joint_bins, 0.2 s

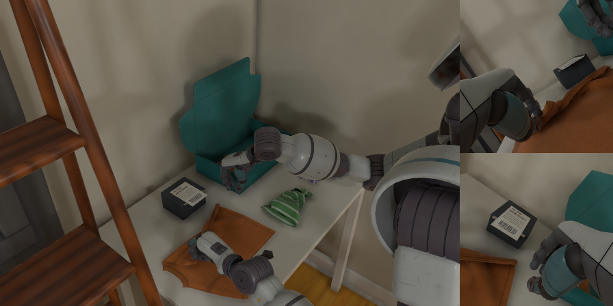R joints 54 19 -44 109 11 -92 45, 696 3 107, 0 0 -100, 100 3 0, 14, tips 22 41 153, 30 76 155, 6 76 155. L joints 5 17 -2 123 -4 -35 21, 614 256 42, 58 0 -82, -82 -2 -58, 0, tips 21 -55 150, 29 -71 155, 6 -62 151. Torso joints 496. Base. Camera 7 776 999, 55 -60 -58, -74 -67 -1

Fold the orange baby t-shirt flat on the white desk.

128 128 128 128 128 128 128 31 128 128 128 128 128 128 128 128 128 128 128 128 128 128 128 128 12 127 144 133 129 117 132 128 122 130 128 128 128 128
